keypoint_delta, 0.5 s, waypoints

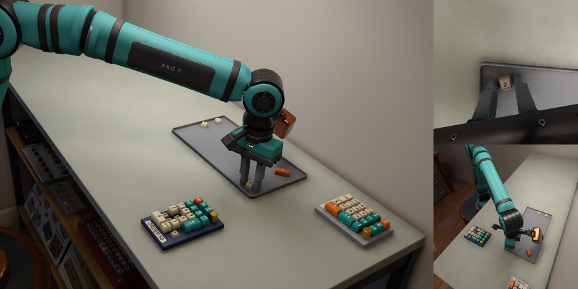R 132 640 929, 0 100 0, -80 0 59, 25. Camera 658, 4 51 86, 100 -8 0

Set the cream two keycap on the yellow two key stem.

R500488500480500515520500485
